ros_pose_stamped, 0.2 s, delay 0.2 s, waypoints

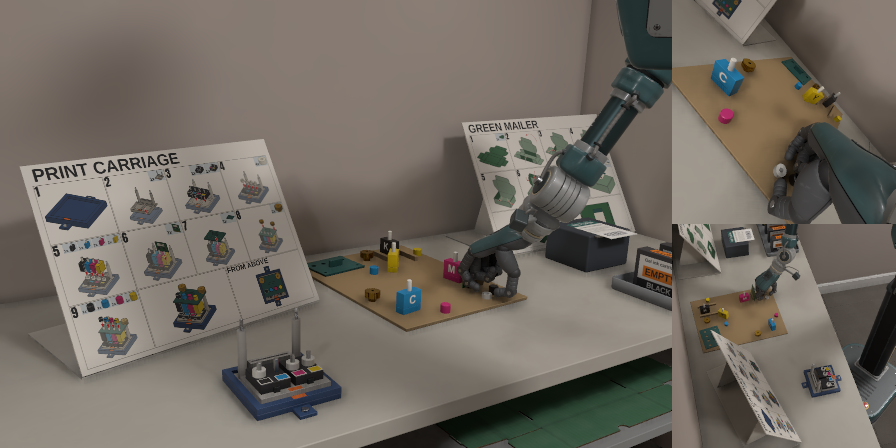R 312 -453 9, 1 0 -100, 97 -24 1, 15, tips 17 25 107, 17 68 108, 6 44 74, -10 40 66, -22 39 60. Base. Camera 53 692 445, 42 -87 -26, -90 -44 1
pose: {position: {x: 0.3123, y: -0.4533, z: 0.0090}, orientation: {x: 0.787, y: 0.616, z: 0.001, w: 0.003}}
gripper: {position: 0.0155}
thumb: {thumb_x: 0.0172, thumb_y: 0.0255, thumb_z: 0.1068}
index: {index_x: 0.0172, index_y: 0.0680, index_z: 0.1081}
middle: {middle_x: 0.0061, middle_y: 0.0438, middle_z: 0.0740}
ring: {ring_x: -0.0102, ring_y: 0.0400, ring_z: 0.0659}
little: {little_x: -0.0217, little_y: 0.0389, little_z: 0.0598}
base: {forward: 0.0000, left: 0.0000, turn_left: 0.000}

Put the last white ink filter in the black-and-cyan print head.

pose: {position: {x: 0.3123, y: -0.4530, z: 0.0005}, orientation: {x: 0.791, y: 0.612, z: 0.000, w: 0.004}}
gripper: {position: 0.0152}
middle: {middle_x: 0.0061, middle_y: 0.0440, middle_z: 0.0736}
ring: {ring_x: -0.0102, ring_y: 0.0398, ring_z: 0.0658}
little: {little_x: -0.0214, little_y: 0.0390, little_z: 0.0598}
base: {forward: -0.0002, left: -0.0001, turn_left: 0.000}
